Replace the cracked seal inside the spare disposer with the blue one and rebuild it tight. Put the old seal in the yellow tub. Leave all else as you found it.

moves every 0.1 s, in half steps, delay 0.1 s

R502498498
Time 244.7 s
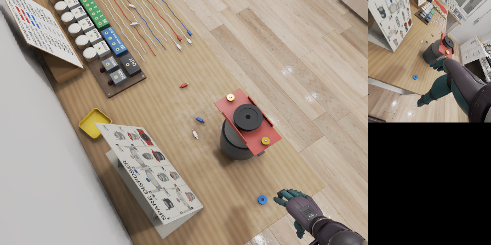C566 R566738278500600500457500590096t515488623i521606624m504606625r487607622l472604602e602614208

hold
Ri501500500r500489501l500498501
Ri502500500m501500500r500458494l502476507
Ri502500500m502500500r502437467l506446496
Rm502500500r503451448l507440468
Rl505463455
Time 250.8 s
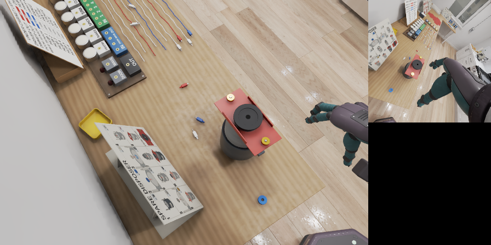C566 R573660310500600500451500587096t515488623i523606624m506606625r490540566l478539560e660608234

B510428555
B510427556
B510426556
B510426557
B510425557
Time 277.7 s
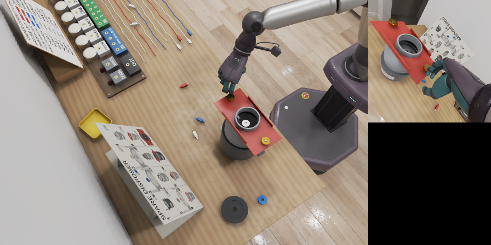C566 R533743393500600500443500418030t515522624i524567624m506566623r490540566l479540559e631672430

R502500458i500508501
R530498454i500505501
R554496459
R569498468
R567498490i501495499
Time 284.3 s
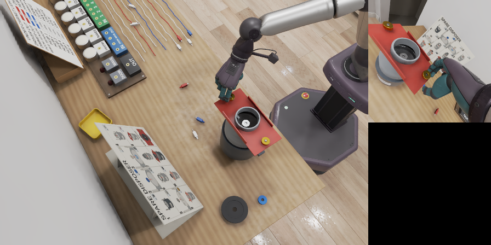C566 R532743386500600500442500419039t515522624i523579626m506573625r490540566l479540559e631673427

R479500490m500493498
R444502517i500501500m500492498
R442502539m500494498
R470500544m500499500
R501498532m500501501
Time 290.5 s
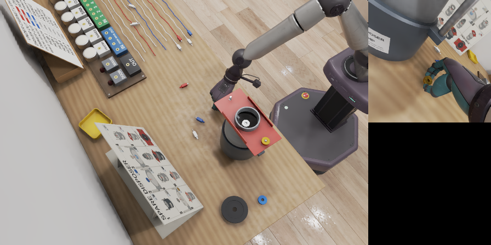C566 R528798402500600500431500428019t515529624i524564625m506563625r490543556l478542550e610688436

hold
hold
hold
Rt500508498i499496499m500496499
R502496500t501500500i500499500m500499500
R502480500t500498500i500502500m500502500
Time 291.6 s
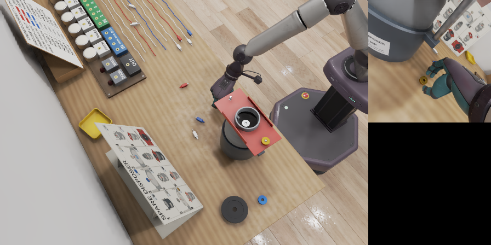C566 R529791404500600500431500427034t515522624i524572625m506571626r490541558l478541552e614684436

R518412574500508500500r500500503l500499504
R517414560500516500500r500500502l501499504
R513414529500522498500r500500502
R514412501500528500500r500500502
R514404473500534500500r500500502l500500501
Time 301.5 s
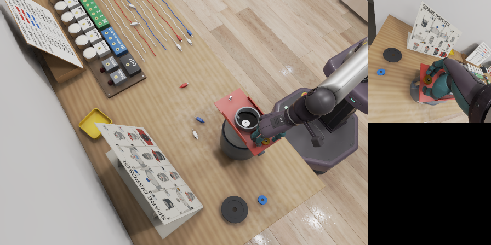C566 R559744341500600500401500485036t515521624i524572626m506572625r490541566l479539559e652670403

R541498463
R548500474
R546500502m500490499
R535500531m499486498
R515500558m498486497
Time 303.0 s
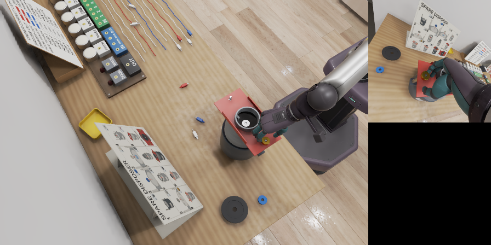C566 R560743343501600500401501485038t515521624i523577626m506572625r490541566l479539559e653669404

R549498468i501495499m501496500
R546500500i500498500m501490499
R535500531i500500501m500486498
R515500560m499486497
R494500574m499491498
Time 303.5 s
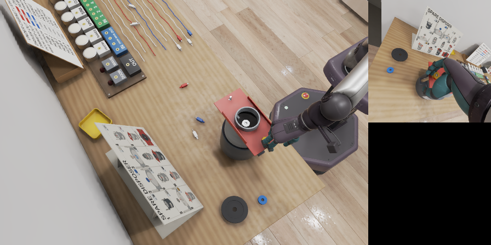C566 R568743336500600500401500484037t515521624i524572625m508575626r490541566l479539559e656668404

R474500572m499497499
R463502557i499501500m499502501
R457502534i499506500m500505501
R459502506i500510501m500505501
R472500473i501510501m500504501
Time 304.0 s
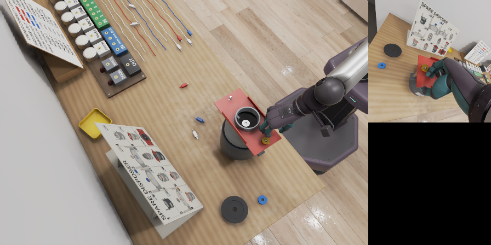C566 R564743348500600500401500484031t515521624i523566625m506569625r490541566l479539559e657667410

R488498451i501502500
R509498439
R526498436
R540498451i500495500
R549498470m501496499
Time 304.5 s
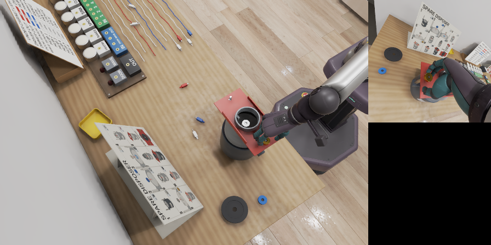C566 R561743340500600500401500485040t515521624i524575625m506576626r490541566l479539559e653669403

R546500502m501490498
R535500531m500486497
R515498560m499487497
R494500574m498492498
R474500572
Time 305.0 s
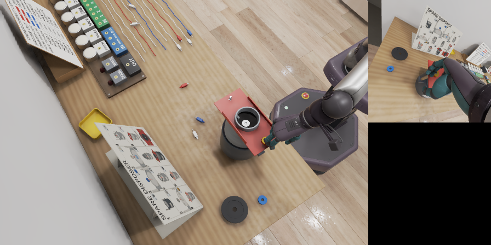C566 R569742338500600500401500484034t515521624i524572626m508569624r490541566l479539559e657668406

R463500557m499501501
R457502534i500506501m500504502
R457502506i500510501m500505501
R472502473i501510501m500504501
R484500454i500506500
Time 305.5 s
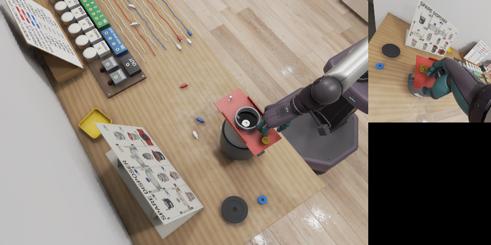C566 R562743348500600500401500484034t515521624i523570625m506570625r490541566l479539559e656667409

R486498457m500501500
R483498466i501501501
R483498486i501498500
Ri500496500
R496498502
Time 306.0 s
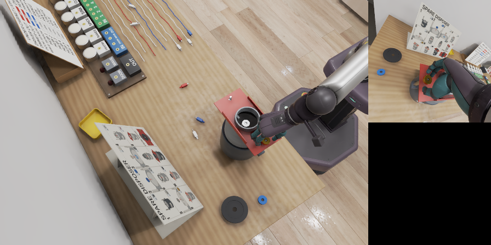C566 R558743341501600500401501485038t515521624i524576626m506572625r490541566l479539559e652670402

hold
Ri500499500
hold
R505498516
R508498543
R516498552
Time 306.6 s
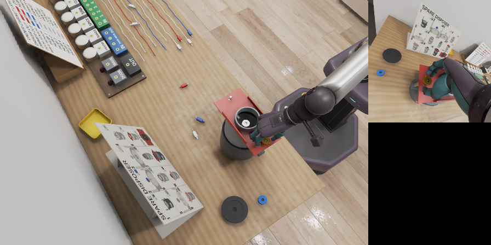C566 R558743341500600500401501485036t515521624i524572625m506572625r490541566l479539559e652670402

R523498540
R524500506
R513500471
R511500447
R518500433
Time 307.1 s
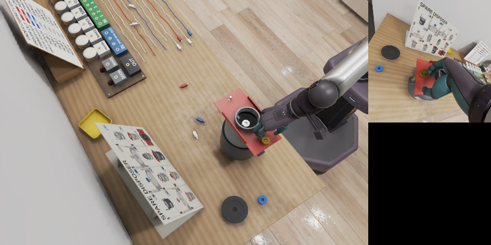C566 R561743345500600500401500485038t515521624i523576626m506572625r490541566l479539559e655668406

R513500449i501494499
R489498489i500493499
R475500530i500498500m501493499
R478500562i500501500m501493499
R498498564m500495499
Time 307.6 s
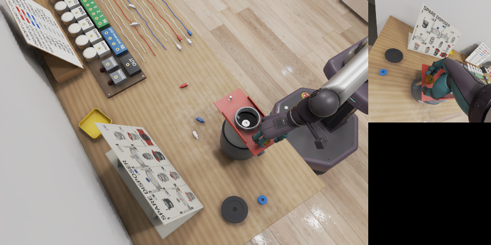C566 R559743340500600500401500485036t515521624i524571625m506573625r490541566l479539559e652670402

R518498544m500499500
R522498506m500501500
R513500471m500502500
R509500447i500498500
R518500431
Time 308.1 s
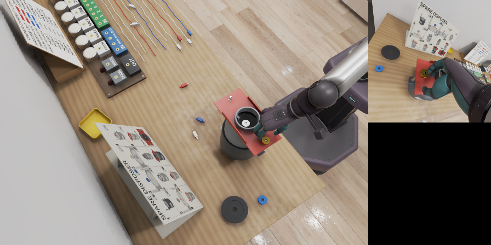C566 R561743345500600500401500485037t515521624i523576625m507572625r490541566l479539559e655668406

R513500449i501494500
R489498489i500493499m500498500
R475500530i500498500m500493499
R478498562i500501500m500493499
R498498564m500495499
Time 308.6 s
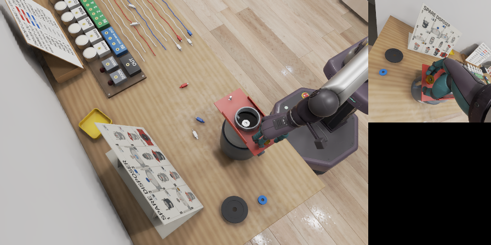C566 R559743340500600500401500484036t515521624i524571625m506573625r490541566l479539559e652670402

R518498544m500499500
R521498508m500501500
R513500471m500502500
R509500447
R518500431
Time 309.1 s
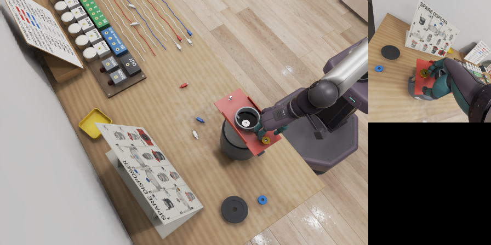C566 R561743345500600500401500485038t515521624i523576626m506572625r490541566l479539559e655668407

R513500449i501494499
R489498489i500493499
R475500530i500498500m501493499
R478498562i500501500m500493499
R498498564
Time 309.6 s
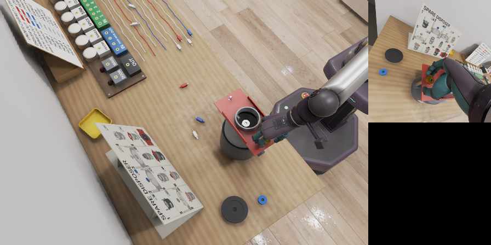C566 R559743340500600500401500485035t515521624i524571625m506573625r490541566l479539559e652670402

R518498542m500500501
R522498506m500501500
R513498471
R509500447m500501500
R518500431
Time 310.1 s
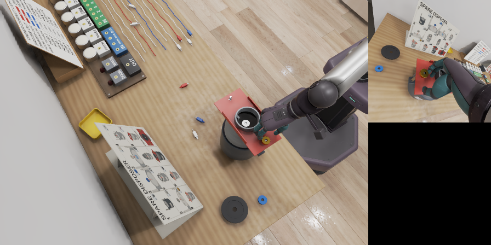C566 R560743345500600500401500486037t515521624i522575625m506572625r490541566l479539559e654669405

R513498443i501496500
R487498487i500493500
R473500512i500497500m501494499
R474500522i500501500m501493498
R484498517m500497499
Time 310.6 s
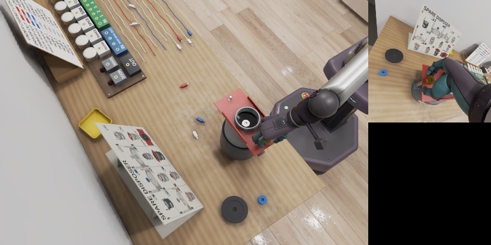C566 R559743339500600500401500485036t515521624i524571625m506573626r490541566l479539559e652670402

R495498508m500501500
hold
hold
Rt500505500i500495500m500495500
Rm500495500
Rt500505500i500495500m500495500
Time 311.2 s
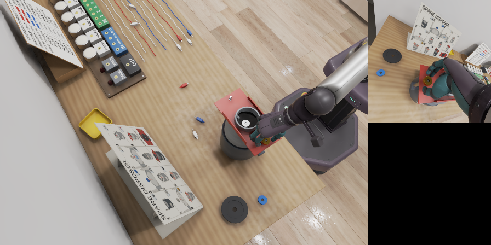C566 R558743340500600500401500484034t515522624i523571625m506571625r490541566l479539559e651670402

Rt500504500i500495500m500495500
Rt500504500i500495500m500495500
Rt500499500i500495500m500495500
Rt500502500i500499500m500499500
Rt501510497i499496498m500497498r500500499
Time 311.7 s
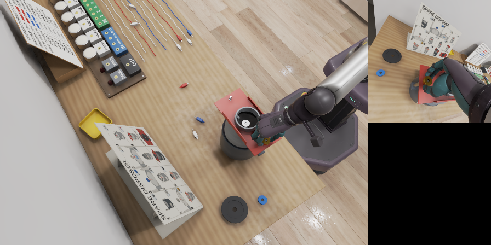C566 R558743340500600500401500485023t515526625i524564626m506564626r490541566l479539559e651670402

Rt502518495i499493498m500494497r500500497l500500497
Rt502521493i499491497m499491496l501500497
Rr500500497
R500496502i498490497m500491496r500500497l501501498
R500494502l500500498
R500492502m500491497r500500497l500500498
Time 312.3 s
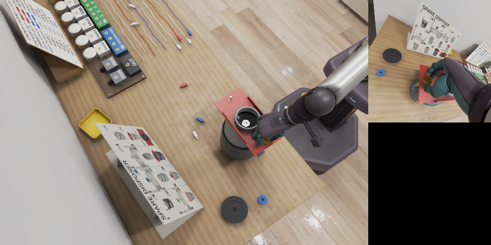C566 R558743340500600500401500485019t515529624i524563625m506563625r490540562l479540556e651670402

R500490502l500500498
Rr500501497l500501498
hold
hold
Rr499501498l500501499
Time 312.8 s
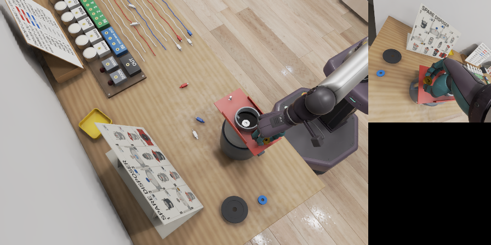C566 R558742340500600500401500485019t515529624i523563625m506563625r490541558l479541553e651670403

hold
hold
R502490504
R502480504t501518495i499491497m500492496r500501499l500500499
R506466505
R512458505t501517495m500492497
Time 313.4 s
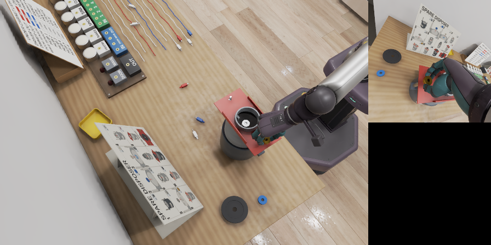C566 R558741340500600500401500485019t515529624i524563625m506563625r490542556l478542551e651670403

R531462509500502500500
R555474515500504500500
R584492521500508500500i498492498
R604512527500510500500
R616532530500510500500
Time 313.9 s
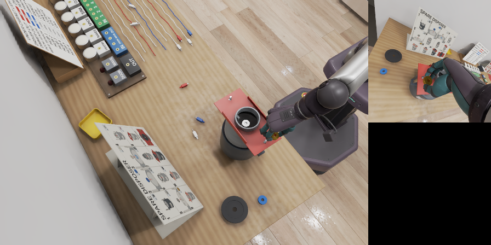C566 R565735342500600500401500487019t514529624i524563625m506563625r490543555l478542551e657667408

R616548530500512500500
R594568524500512500500
R569586518500512500500
R543608512500514500500
R525626508500514498500
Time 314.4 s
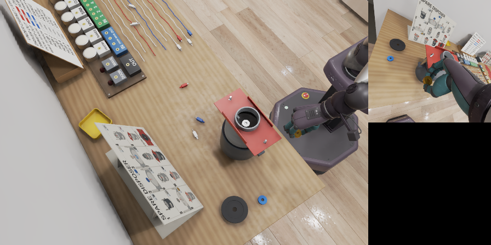C566 R586746347500600500400500495019t515529624i524563626m506563625r490543555l478542551e666664417

R514636505500514498500
R506640505500514498500
R502640504500512500500
R500634504500512500500
R495618506
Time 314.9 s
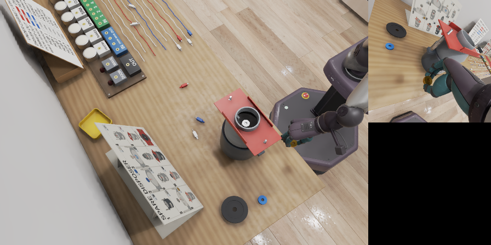C566 R589776347500600500400500505019t515529624i524563626m506563625r490543555l478542551e662670399

R489598507500506500500
R487580507
R487566507
R493552505
R498536504
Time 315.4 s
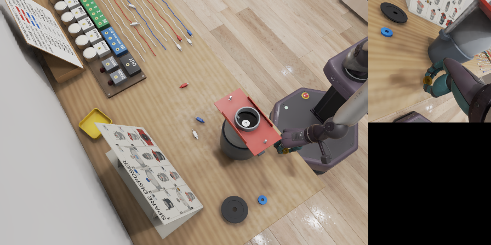C566 R587794348501600500400501509019t515529624i524563626m506563625r490543555l478542551e659676387

hold
R500508502
hold
hold
hold
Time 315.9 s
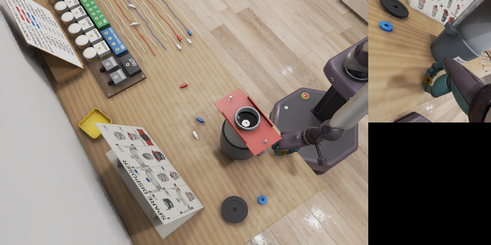C566 R587799348500600500400500509019t515529624i524563626m506563625r490543555l478542551e659678383

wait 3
Rt502516496i499491497
hold
hold
Rt501508498i499496499m500496499
R502496500t500501500i500501500m500501500
R504480500t500498500i500503500m500502500
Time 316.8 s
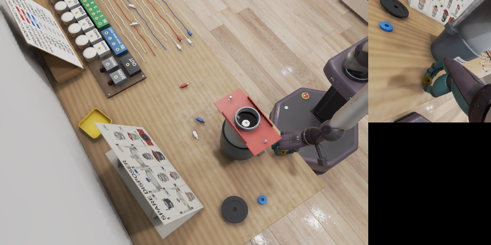C566 R587799348500600500400500509019t515528624i524563625m506563625r490543555l478542551e659678383

R512460499t500496500i500504500m500504500
R528438496500498500500t500490500i500511500m500511500r500499502l500499501
R543422494500494500500t500479500i499522500m500522500r500498506l501498505
R541406494500482500500t501471500i499530500m500530500r500499504l501499504
R530392497500470500500t501471498i499526499m500530499r500499503l501498504
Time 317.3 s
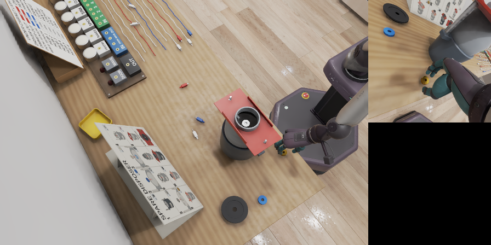C566 R590791347500600500400500508045t514517625i524577626m506577626r490541558l478540552e661674390

R514382499500460500500i500515499m500519499r500499505l501499504
R506380503500454500500i500508498
R502386502500452500500r500500504l500501503
R502392502500450500500l500500501
R500398502500450500500l500500501
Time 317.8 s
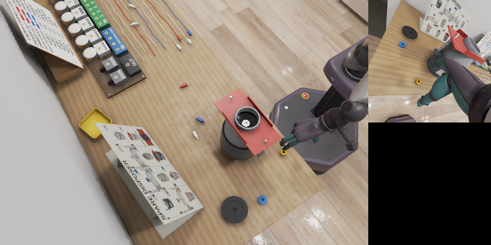C566 R594768346500600500402500481096t515488623i523604624m506606625r490540565l479539559e665665412

R498400504500450500500i500501500
R495404506500450500500
R492408505498450500500
R483416509498450500500
R471424511500450500500
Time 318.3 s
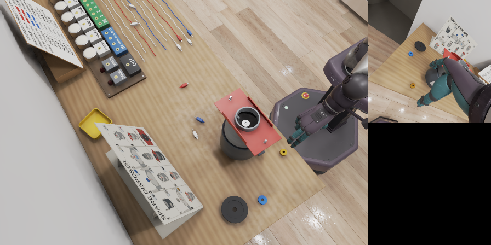C566 R594748347501600500414501449096t515488623i523606624m506606625r490540566l479539560e668663426

R450442518500450500500
R436458522500450500500
R421474525500450500500
R415482527498448502500
R411488528498448502500
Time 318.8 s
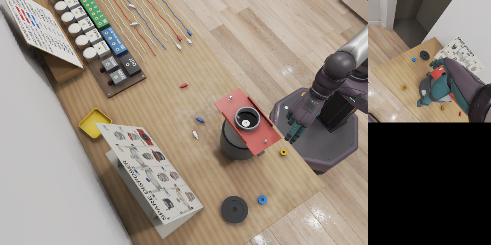C566 R584736350501600501437501422096t515488623i523606624m506606625r490540566l479539560e666663425

R409490530498448502500
R407490532498450500500
R403492534498450500500
R397494535498450500500
R393498535500452500500
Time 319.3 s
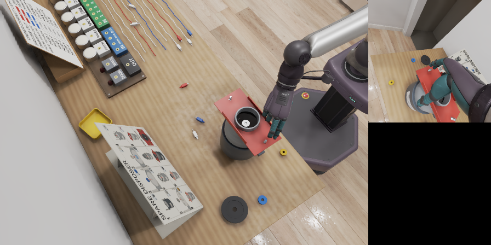C566 R565734355501600500469501405096t515488623i523606624m506606625r490540566l479539560e650667416

R403508534500458500500
R419520529500468500500
R448538522498478500500
R473550512
R492548505e481514490
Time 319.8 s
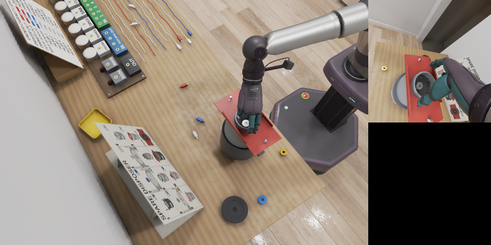C566 R546737361501600500496500400096t515488623i523606624m506606625r490540566l479539560e628677411

R500540502500498502500
R502528502
R502522502
R500514502500500500500
hold
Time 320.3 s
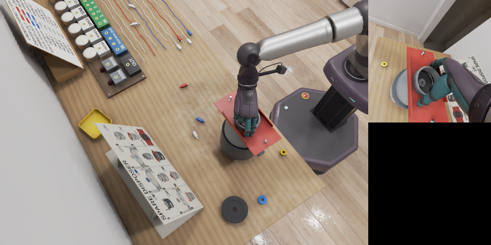C566 R545745362500600500499500400096t515488623i523606624m506606625r490540566l479539560e626678410

hold
hold
hold
Rm499500501
hold
hold
Rm499500501
hold
hold
Rm499500501
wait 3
Rm498500501
hold
hold
Rm498501501
hold
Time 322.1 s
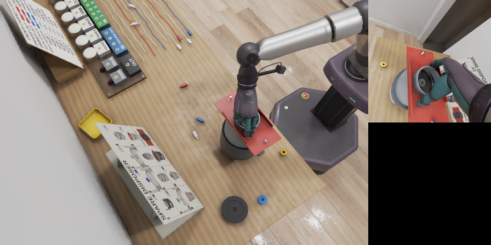C566 R544745362500600498499498400096t515488623i523606624m506607626r490540566l479539560e625679410

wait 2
R502502500t500510502i500491502m500495500
R502498500
Ri500493501
R502498502t500505500i500496500m500495500
Rt500499500i500497500m500495500
Ri500501500m500495500
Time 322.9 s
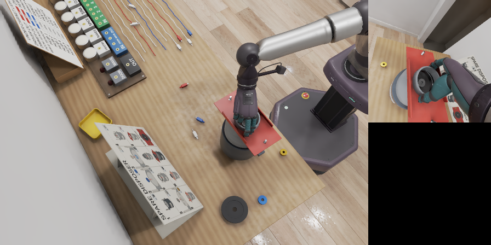C566 R544745361500600499499499400089t515496624i523597626m506604625r490540566l479539560e625679410

Rm500494500
Rm500495500
Rm500495500
Rm500495500
Rt500509501i500496500
R502496504t500530501i499486501m500486499r500500498l500501498
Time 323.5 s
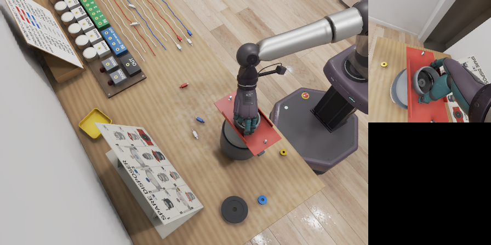C566 R544745361500600500499500400086t516495625i523598626m506595625r490540566l479539560e625679410

R502490504t502548496i499477501m500477497r500500497l501500497
R502480502t502552494i499475501m500473497r500500497l501501497
R500472502t503551492i499473500m500471496r500500497l501501497
R502466500r500500497
R502460502r500500497l500500498
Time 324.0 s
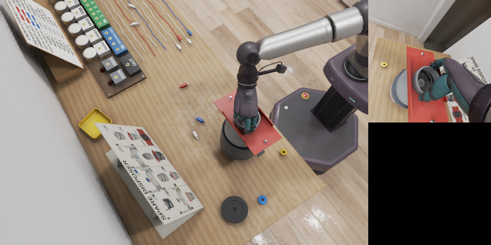C566 R544743362500600500499500400080t516500625i524595626m506595625r490540562l479540555e626678410

R502450502r500500497l500500498
R502432502
R502414502r500501497l500501498
R502392504500504500500
R499376512500506500500
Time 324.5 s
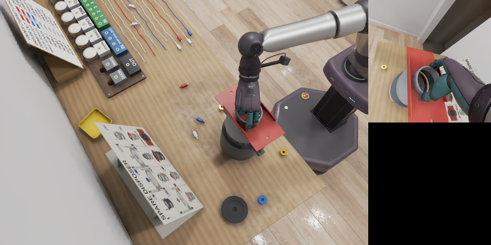C566 R544731362500600500499500400079t516500625i525595626m506595625r490541558l479541552e626678411

R494378528500508500500i497473500r500501499l500501499
R486392549500510500500
R477424574500512500500
R469452598500512500500m500471495r499501499
R463474619500514500500
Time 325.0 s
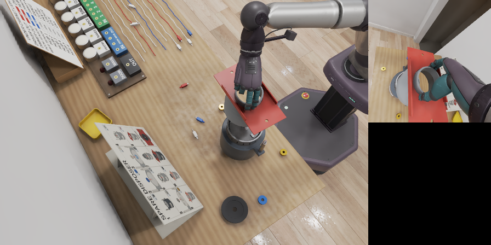C566 R541710370500600500492500400079t516501625i524594626m505595625r490542556l478542551e624678414

R458488633500516500500
R458498639500518500500e474510540
R457508641500518500500
R458524637500518500500
R460542631500520500500
